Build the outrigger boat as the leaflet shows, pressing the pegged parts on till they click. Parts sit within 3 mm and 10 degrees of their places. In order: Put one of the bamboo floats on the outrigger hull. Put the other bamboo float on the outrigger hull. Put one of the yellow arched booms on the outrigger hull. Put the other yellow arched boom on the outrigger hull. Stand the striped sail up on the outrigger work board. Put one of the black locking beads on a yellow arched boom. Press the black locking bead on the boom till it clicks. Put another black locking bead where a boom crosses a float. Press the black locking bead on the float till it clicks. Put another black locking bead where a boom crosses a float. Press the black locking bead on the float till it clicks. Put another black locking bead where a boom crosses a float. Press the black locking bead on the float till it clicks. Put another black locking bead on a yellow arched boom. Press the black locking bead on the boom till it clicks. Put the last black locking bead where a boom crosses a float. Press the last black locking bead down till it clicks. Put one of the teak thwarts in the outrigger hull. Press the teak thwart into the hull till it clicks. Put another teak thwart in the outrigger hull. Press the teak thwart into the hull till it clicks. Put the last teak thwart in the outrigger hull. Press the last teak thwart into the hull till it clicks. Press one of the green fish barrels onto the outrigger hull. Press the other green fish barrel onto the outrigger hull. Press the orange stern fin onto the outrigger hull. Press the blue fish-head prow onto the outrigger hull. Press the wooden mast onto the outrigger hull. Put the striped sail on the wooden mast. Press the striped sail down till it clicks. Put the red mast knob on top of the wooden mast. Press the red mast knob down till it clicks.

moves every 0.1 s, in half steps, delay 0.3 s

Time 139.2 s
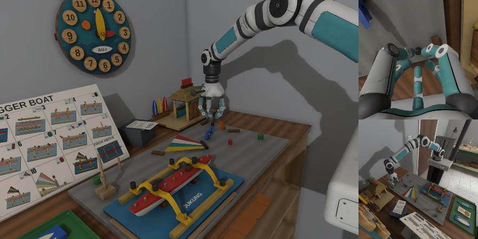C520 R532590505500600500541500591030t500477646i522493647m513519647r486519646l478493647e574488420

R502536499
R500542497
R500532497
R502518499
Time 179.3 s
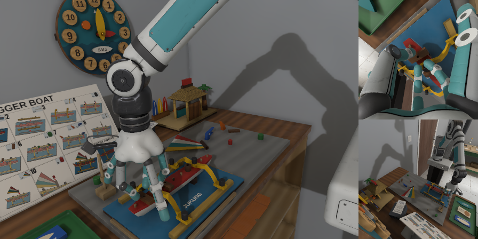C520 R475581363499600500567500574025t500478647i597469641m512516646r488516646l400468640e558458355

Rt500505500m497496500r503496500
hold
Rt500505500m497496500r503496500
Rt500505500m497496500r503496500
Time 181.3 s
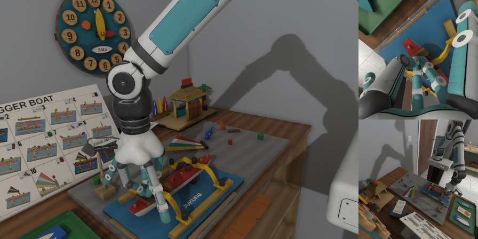C520 R475582363499600500567500574000t500497644i596469642m505504649r494504649l397466637e556459356

R503534498t500500499i507498496m496500499r504500499l501500501
R503514498t500495500i509497494m499504500r501505500l495499497
R503492498t500486502i507498495m506513501r495513501l488496492
R507470502500496500500t500480501i511496491m508516498r489520501l487496491
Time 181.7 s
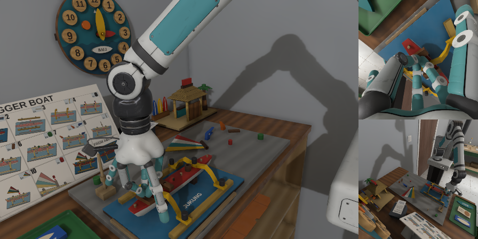C520 R475583363499600501567500574000t500494645i595469643m506504649r494503649l404469642e556460355

R512450513498488501500t500484501i511496491m509516499r491515499l489496491
R530450540498472501500t500492500m506510498r494509498l494498494
R546464568500458500500t500498501m503505500r499503498
R555480583500448500500t500501501i503499497m501501500r500500499l496499496
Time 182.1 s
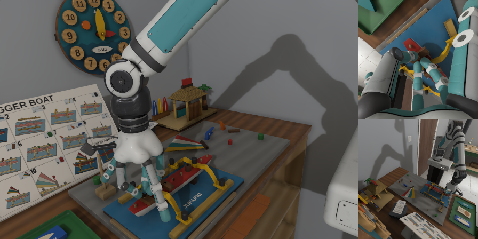C520 R475580363500600500566499575017t500482646i604466637m509512649r490513649l394466635e558458355

R558494587500442500500m500499500l496499496
R555498583500438500500l496499496
R552498579502436499500t500501500i503499497r501499500
R549498575502436499500
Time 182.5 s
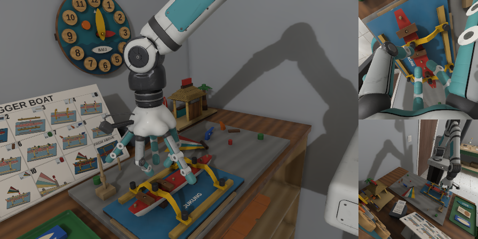C520 R484572376500600500542500591036t500474646i610464631m515521647r485521647l392465633e567453359

R548500574500436500500l494498494
R547498572500438500500t500501500m499499499r501499499
R546500568503438500500
R545500566503436500500l496499496
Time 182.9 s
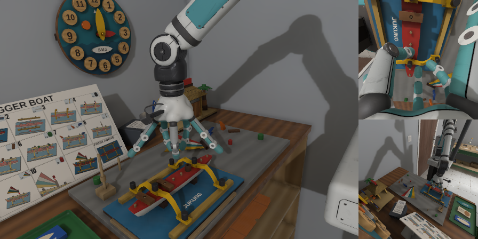C520 R495572394500600500495500600034t500476646i611464631m515520647r486520647l392465634e573451364

R544498565502436499500m500499500l496499496
R544498565500438500500
R543498563500438500500i502500498
R543498563502436499500
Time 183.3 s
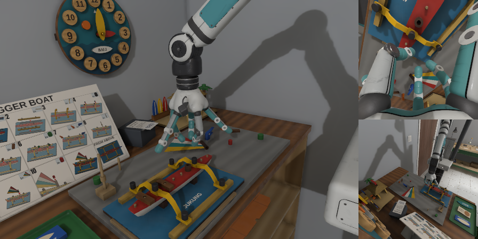C520 R505573409499600500450500586031t500476646i612463630m514520646r486519646l390464632e577450369

R541498561502436499500
R541498561500436500500
R543500563500436500500i503499497
R543500563502438499500
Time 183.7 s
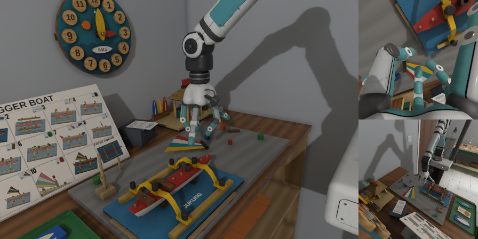C520 R514573423500600500415500553031t500476646i611464631m514519647r487519646l389464631e580450373

R543500563503438500500
R543498563501436502500
R544498565500436500500i502499498
R543498567502438499500
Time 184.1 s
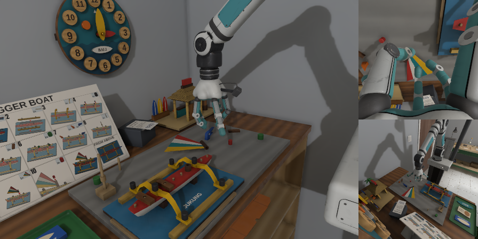C520 R522573437500600499400500508031t500476646i611464631m514519647r487519646l389464631e581451378

R543500567502438499500
R546498568500436500500i500500499
R549498571500436500500
R550498573503438500500
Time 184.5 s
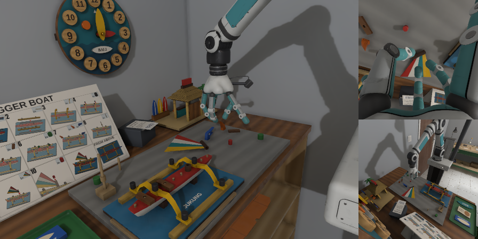C520 R532573451500600500408500461031t500476646i613463629m514519647r487519646l389464631e583453384

R549502575503438500500i503499497
R552510579500438500500i504499496
R551524577500438500500i504499496
R535554553502444499500
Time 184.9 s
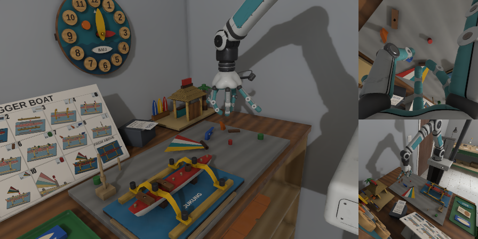C520 R542573467500600500436500423031t500476646i610464632m514519647r487519646l389464631e585456392

R519576526503452500500i504499496
R508570507503466500500i504499496
R502550499500480500500
R500526497500490500500
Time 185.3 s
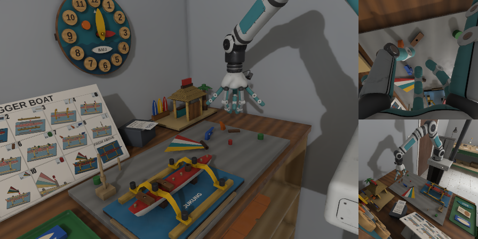C520 R552579483500600499477499403031t500476646i610464632m514519647r487519646l389464631e586463403

hold
hold
hold
hold
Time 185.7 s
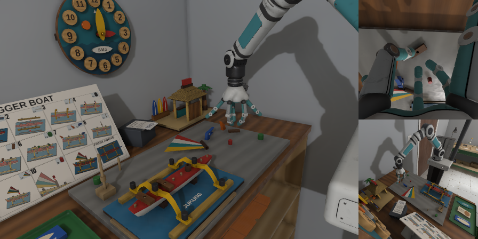C520 R552591484500600499495499400031t500476646i611464631m514519647r487519646l389464631e585468408

hold
R500498497
R499500496
hold
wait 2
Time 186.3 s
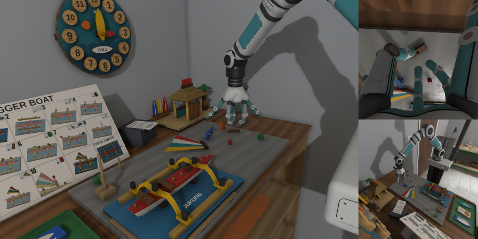C520 R552591484500600500495500400031t500476646i611464631m514519647r487519646l389464631e585468408

R500516500
R500536500
R499540498
R502532499
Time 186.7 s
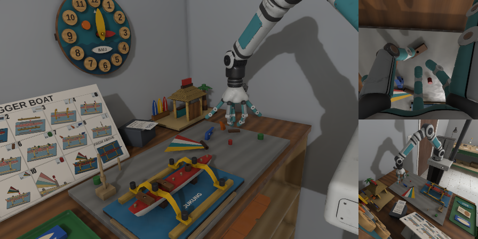C520 R552592484500600500495500400031t500476646i611464631m514519647r487519646l389464631e584468408

R502518499
R502504499
hold
hold
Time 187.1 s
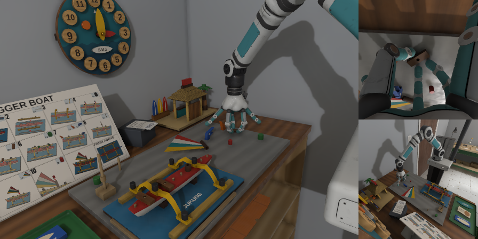C520 R552600484500600499495499400031t500477646i611464631m514519647r487519646l389464631e583472411

Rt500503500i502499498m498497500r501498500l498499498
Rt500504500m497496500r502497500
Rt500505500
Rt500504500m496495499r502497500
Rt500504500m496495499r502497500
Rt500505500m496496499r502497500
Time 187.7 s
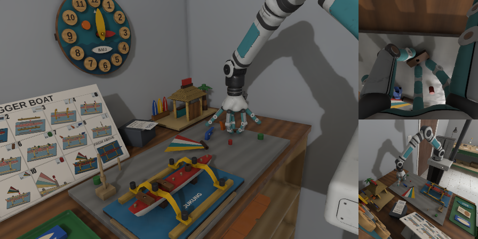C520 R552600483500600499495499400028t500479646i611464631m514518647r487518646l389464631e583472411

Rm497496500r502496500
Rm497496500r502496500
Rt500502499m499499499r501499499
Rt500505497i499500500m498497497r502497498l500500499
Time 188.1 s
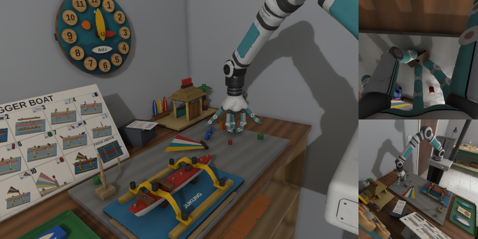C520 R552600484500600500495500400019t500483647i611464631m510514647r490515646l389464631e583472412

R500496497t500507496i496501503m497497497r502497497l503501503
R500486497500502500500i494502505m497495498r502496498l505502504
R500464497500510500500i496501503m498495498l505501504
R501442494500526500500i498501501l504501503
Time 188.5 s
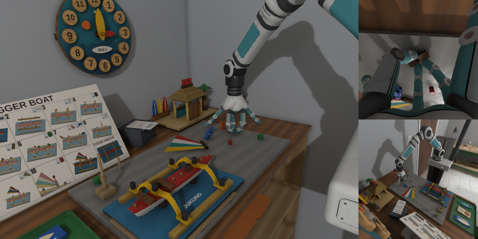C520 R552600484500600500495500400016t500484647i611464631m509513647r490514646l390464631e583472411

R496426488500542500500l505502504
R488418477500554500500
R479422463500560500500
R475436451500562500500i503499498
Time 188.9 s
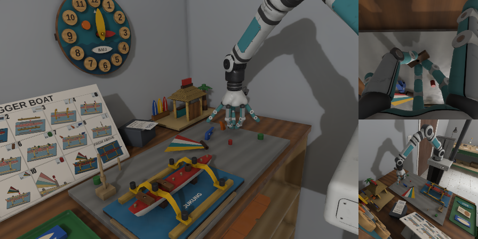C520 R552593483500600500485500401015t500485646i601467639m509513647r491513646l395466636e584469408

R472454446500562500500
R469470443500562500500
R468482441498564501500
R468490441498564501500
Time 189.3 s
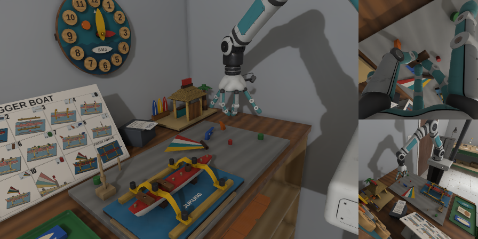C520 R547577476500600500445500417015t500485646i599468641m509513647r491513646l399468639e586460398

R468496441498562501500
R469498443500562500500
R471498445500564500500
R472498446498564501500
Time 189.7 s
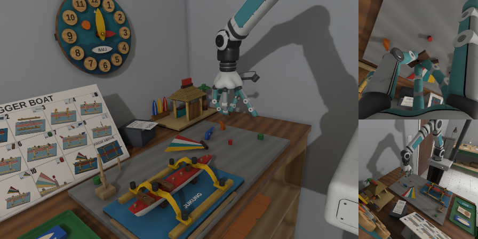C520 R540572463500600501412500452015t500485646i601467639m509513647r491513646l399468640e585455389

R472498446498564501500m499494497
R472498446498562501500
R472498446498562501500
R473498448500564500500
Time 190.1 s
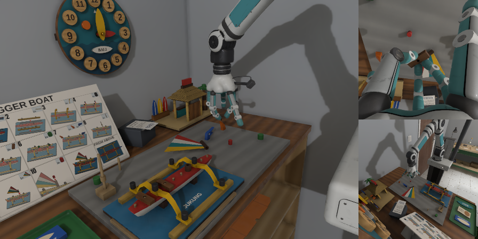C520 R533572451500600501400500498015t500485646i602467639m509513647r491513646l399468640e584452383

R471498449500564500500
R472500446498562501500
R472498446498562501500
R473498448498564501500
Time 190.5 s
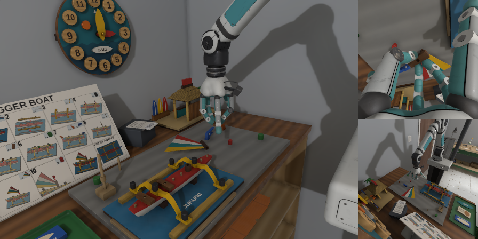C520 R526572439500600501410500544015t500485646i602467639m509512646r491513646l399468640e583451378

R472498446498564501500
R471498445500564500500r500496499
R471498445500562500500
R469498443498562501500
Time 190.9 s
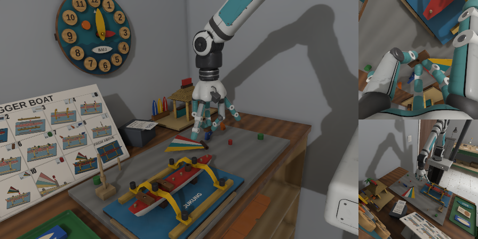C520 R520572427500600500441500581015t500485646i602467639m509512646r491513646l399468640e582450374

R468498441498564501500
R469498439500564500500
R466500435500564500500
R463502431500564503500
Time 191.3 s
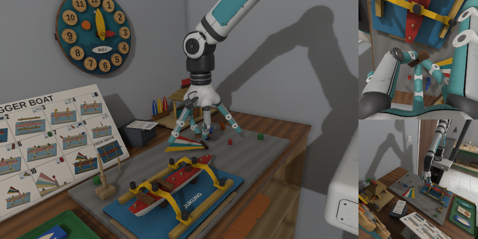C520 R512572415500600500485500599015t500485646i602467639m509512646r491513647l399468640e581449369

R460508427500562503500
R461514425498558501500m499495498r501495498
R467522437498548501500
R480530460498534501500
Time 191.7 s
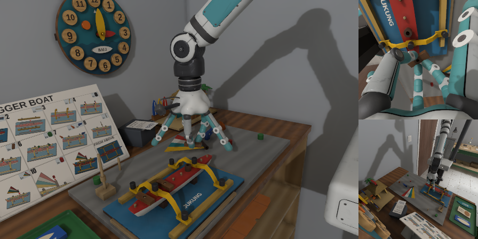C520 R504573401500600501533499594015t500485646i602467639m509512646r491513647l399468640e578449365

R491526482498518501500
R498512494500508500500
hold
hold
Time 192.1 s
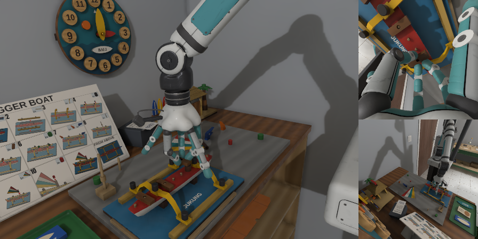C520 R496578387500600500564500577015t500485646i602467639m509512646r491513646l399468640e572451363

hold
hold
R504498502
hold
hold
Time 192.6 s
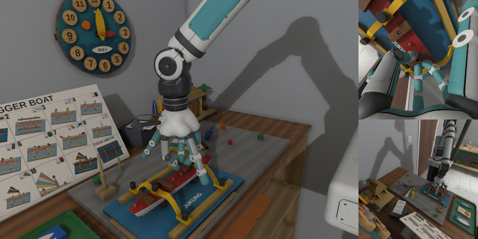C520 R496580387500600500567500574015t500485646i602467639m509512646r491513646l399468640e571452363

hold
R503508500
R506518501
R506522501
R503520500
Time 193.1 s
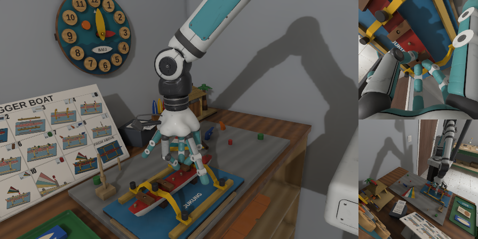C520 R496580387500600500567500574015t500485646i602467639m509512646r491513646l399468640e571452363

R503512500
hold
R503500500
hold
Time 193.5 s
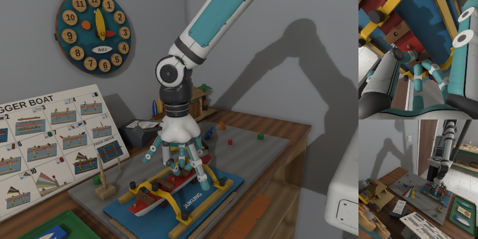C520 R496584387500600500567500574015t500484647i602467639m509512646r491512646l399468640e568453364

Rt500505498m499497498r501497498
Rt500502499m500499499r500499499
Rt500499500m500501500r500501500
Rm501501500r499501500
hold
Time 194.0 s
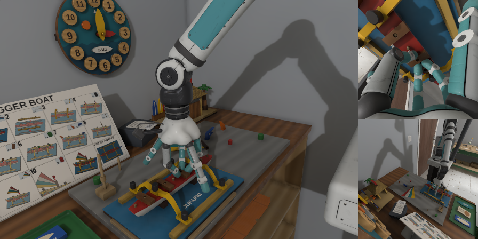C520 R496585387500600500567500574015t500484647i602467639m510512646r491512646l399468640e568453364

Rt500499499m501501500r499501500
Rt500497499m502503500r498503500
Rm502504500r498504500
Rt500498500r498504500
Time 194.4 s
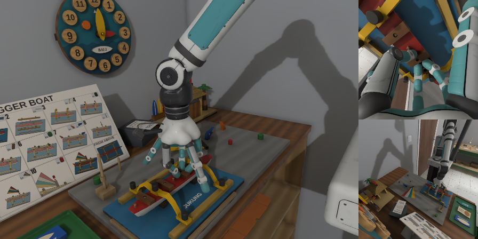C520 R496585387500600500567500574018t500482647i602467639m510513646r490513646l399468640e568453364

Rm502503501r498503501
R503494500
R502482499
R500472497m500501500r501500500
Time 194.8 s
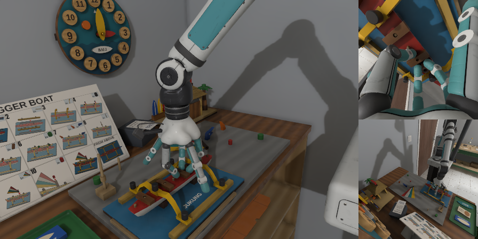C520 R496585387500600500567500574024t500480646i602467639m512515646r488516646l399468640e568453364

R502478499m499499500r501499500
Ri505498496l494498495
Ri508497493m499499500r501499500l493497494
Rm499500500l490496492
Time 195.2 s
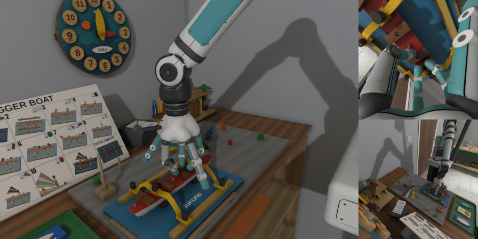C520 R496582386500600500567500574027t500479646i602467639m514517647r487517647l399468640e570452363

Rt500502500i508497493m498499500r501499500l491497492
Rt500505500m496496500r503496500
Rl497499497
Rt500505500m497496500r503496500
